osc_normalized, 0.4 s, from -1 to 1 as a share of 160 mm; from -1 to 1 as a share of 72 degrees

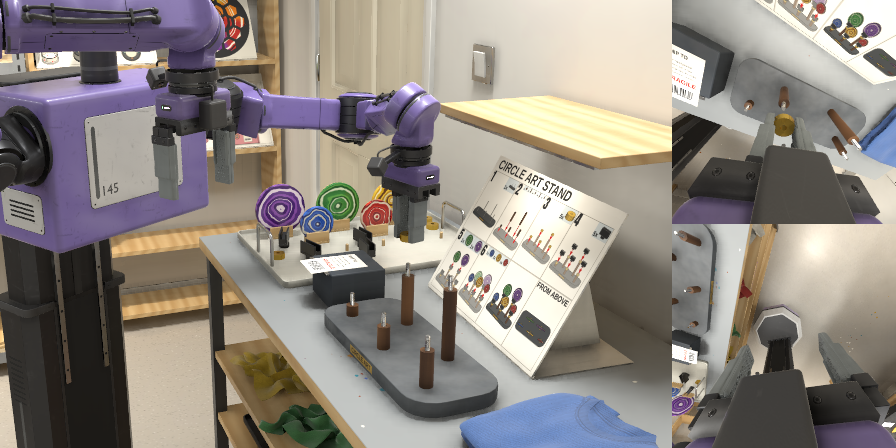R 404 -130 359, 0 0 -100, 0 -100 0, 94. L 490 277 197, 0 0 -100, 96 -29 0, 27. Base. Camera 1250 -943 665, -57 76 -30, 80 60 0

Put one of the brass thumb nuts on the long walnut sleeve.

[0.000, 0.000, 0.000, 0.000, 0.000, 0.000, -1.00, -0.003, 0.005, -0.076, 0.000, -0.001, -0.042, 0.59, 0.000, 0.000, 0.000]
